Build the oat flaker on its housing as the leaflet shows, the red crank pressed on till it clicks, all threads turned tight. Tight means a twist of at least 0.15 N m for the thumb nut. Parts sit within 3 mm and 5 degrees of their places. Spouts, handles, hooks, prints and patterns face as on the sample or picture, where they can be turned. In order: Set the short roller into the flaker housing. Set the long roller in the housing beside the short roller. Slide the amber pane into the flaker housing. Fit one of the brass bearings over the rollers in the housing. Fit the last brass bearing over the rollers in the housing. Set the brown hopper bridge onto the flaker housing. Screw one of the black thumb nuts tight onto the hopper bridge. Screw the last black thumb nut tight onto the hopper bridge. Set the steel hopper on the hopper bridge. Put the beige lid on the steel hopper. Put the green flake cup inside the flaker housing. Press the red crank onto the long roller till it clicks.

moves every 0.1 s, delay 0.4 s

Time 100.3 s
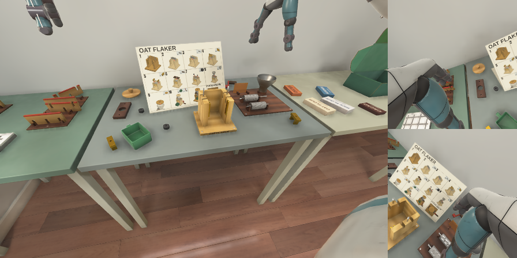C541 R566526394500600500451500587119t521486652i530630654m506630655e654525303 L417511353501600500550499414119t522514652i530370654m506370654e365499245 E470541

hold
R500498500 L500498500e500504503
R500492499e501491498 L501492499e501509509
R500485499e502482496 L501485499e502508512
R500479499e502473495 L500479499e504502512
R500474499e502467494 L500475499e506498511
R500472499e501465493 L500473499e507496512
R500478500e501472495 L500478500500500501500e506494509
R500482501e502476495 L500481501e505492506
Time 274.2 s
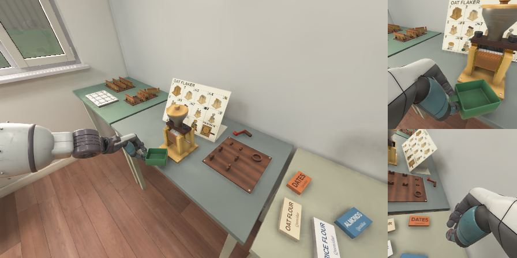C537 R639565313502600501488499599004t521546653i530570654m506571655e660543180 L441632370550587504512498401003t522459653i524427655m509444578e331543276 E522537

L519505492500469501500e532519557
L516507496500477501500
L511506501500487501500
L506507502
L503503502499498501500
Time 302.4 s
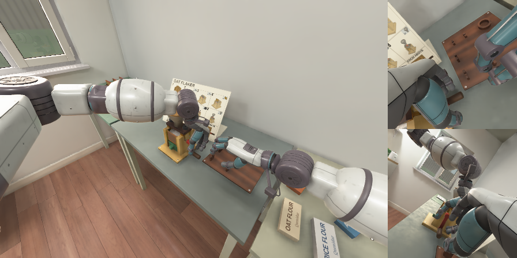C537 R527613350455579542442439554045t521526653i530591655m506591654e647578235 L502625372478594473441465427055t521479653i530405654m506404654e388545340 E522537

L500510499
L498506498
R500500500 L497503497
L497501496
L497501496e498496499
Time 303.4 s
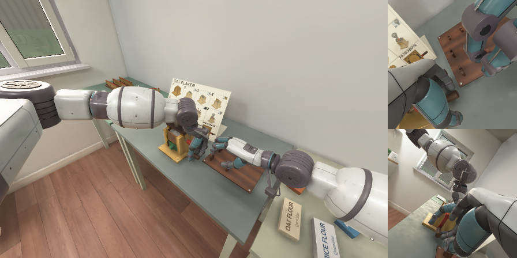C537 R527613350455579542442439554045t521526653i530591655m506591654e648578235 L502632370478594473441465427055t521479653i530405654m506404654e388547340 E522537

L504500504
L503500503
L502499502
hold
hold
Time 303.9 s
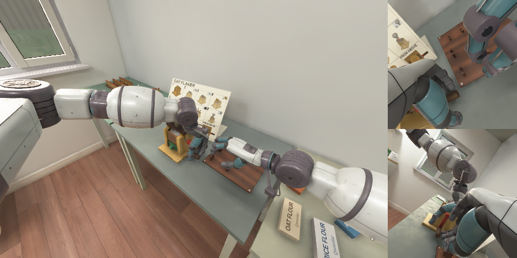C537 R528613350455579542442439554045t521526653i530591655m506591654e648578235 L502632370478594473441465427055t521479653i530405654m506404654e389547340 E522537

hold
L500501500t500498500
L500502501501501499500t500494500i500503500m500504500
L500504501502502498500t500491500i500507500m500507500
L499507501504503497500t500490500i500509500m500510500
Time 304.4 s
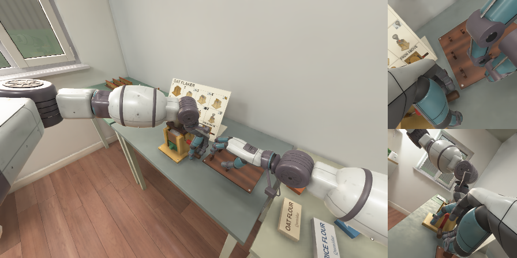C537 R527613350455579542442439554045t521526653i530591655m506591654e648578235 L503632371478594473441465427055t521479653i530405654m506404654e389547340 E522537

L497509500505503495500t500490500i500510500m500510500
L494507497505503495500t500501500i499500500m500501500
L491503493505502496500t500495498i500504499m500502499
L489498488503501497500t500499500i500502500m500503500
L488494486502500498500t500498500
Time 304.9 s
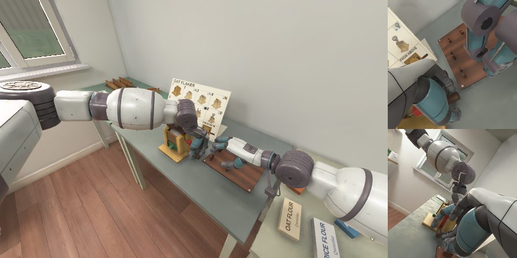C537 R527613350455579542442439554045t521526653i530591655m506591654e647578235 L502635371481596479437472428033t522468653i530414654m506415654e386549339 E522537

L488491487t500499501i500502501m500503501
L489490488t500499500i500501500m500501500
L490488489t501492498i500505499m500503499
L492489491t501485496i500509497m500506498e491492494
L496494495t501484495i500510497m500506497
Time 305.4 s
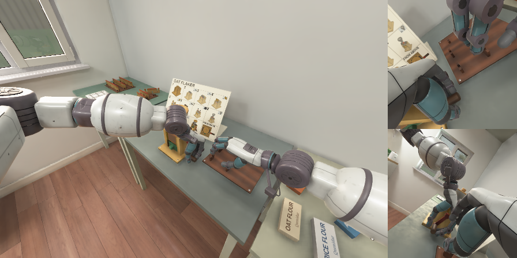C537 R527613350455579542442439554045t521526653i530591655m506591654e648578235 L497633366486598485434479428028t522466653i530417654m506418655e377549333 E522537

L500499500t501488497i500509498m500506498
L504505504
L507510507501501499500
L508511509502501498500t501490497i499506498m501504499
L509510510503500497500t500493498i499503499m500501500
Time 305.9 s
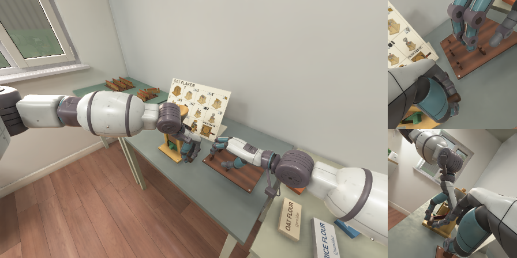C537 R528613350455579542442439554045t521526653i530591655m506591654e648578235 L494629363486598484434479428017t522458651i530421654m505421654e373547330 E522537

L509508511504500497500t500495499i500501500m500500501
L509507510504500497500t500497500i500499501m500499501
L508505509503500497500t500498500i500499501
L507503508503500497500t500499500i500499500
L506502506503500497500t499500500
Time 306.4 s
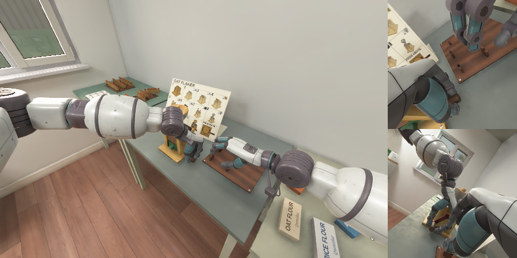C537 R527613350455579542442439554045t521526653i530591655m506591654e648578235 L498634367489599488433484428018t522461652i530423653m506422654e376550332 E522537

L505501505t500499500i500501500m500501500
L503500504501499499500
L502500503501500499500
L501500502501500499500
Lt500499500
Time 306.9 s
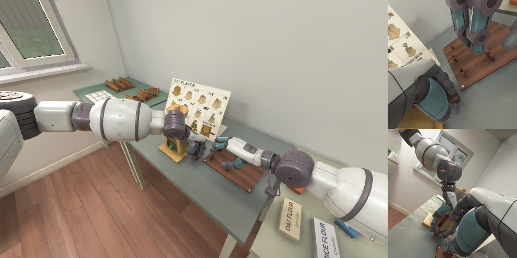C537 R527613350455579542442439554045t521526653i530591655m506591654e648578235 L502636371494600493432491427020t522462653i530421654m506421655e377552333 E522537

hold
hold
hold
Lt500500499
Lt500501500i500499500m500499500
hold
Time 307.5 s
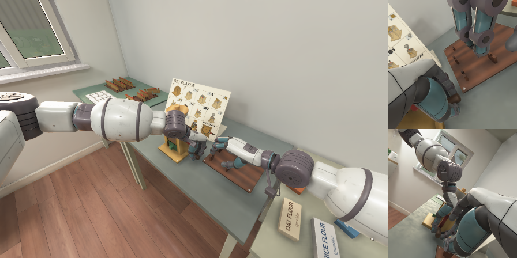C537 R527613350455579542442439554045t521526653i530591655m506591654e647578235 L503636372495600494433492427021t522463653i530421654m506421655e377552333 E522537

Lt500501500i500498500m500498500
Lt500503500i500497500m500497500
Lt500506500i500494500m500494500
Lt500509500i500491500m500492500
Lt500509500i500492500m500492500
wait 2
Lt500501500
